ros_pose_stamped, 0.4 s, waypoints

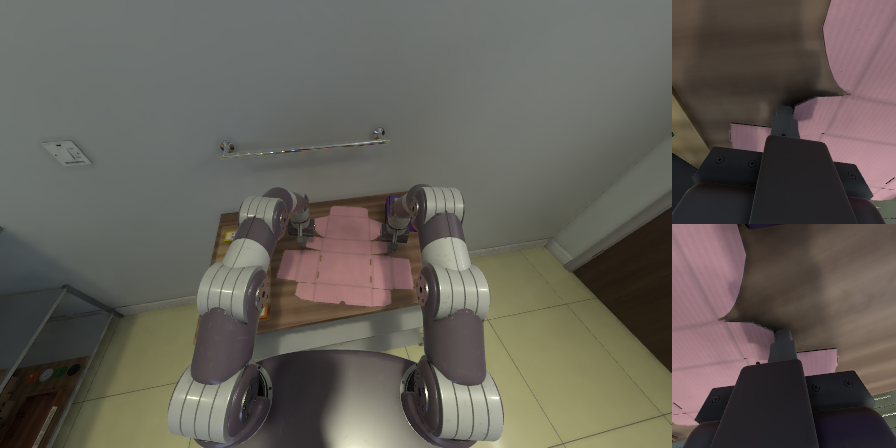R 552 -212 15, 0 0 -100, -9 -100 0, 0. L 580 128 15, 0 0 -100, -9 -100 0, 0. Base. Head 0 48. Camera 23 0 754, 67 0 -75, 0 -100 0
right_pose: {position: {x: 0.5517, y: -0.2124, z: 0.0148}, orientation: {x: 0.999, y: -0.043, z: 0.002, w: 0.001}}
right_gripper: {position: 0.0000}
left_pose: {position: {x: 0.5802, y: 0.1284, z: 0.0150}, orientation: {x: 0.999, y: -0.045, z: 0.000, w: 0.001}}
left_gripper: {position: 0.0000}
base: {forward: 0.0000, left: 0.0000, turn_left: 0.000}
head: {pan: 0.001, tilt: 0.839}

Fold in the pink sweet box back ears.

right_pose: {position: {x: 0.5535, y: -0.1914, z: 0.0435}, orientation: {x: 0.991, y: -0.040, z: 0.008, w: -0.125}}
left_pose: {position: {x: 0.5786, y: 0.1066, z: 0.0428}, orientation: {x: 0.991, y: -0.041, z: -0.006, w: 0.126}}
base: {forward: 0.0001, left: 0.0001, turn_left: 0.000}
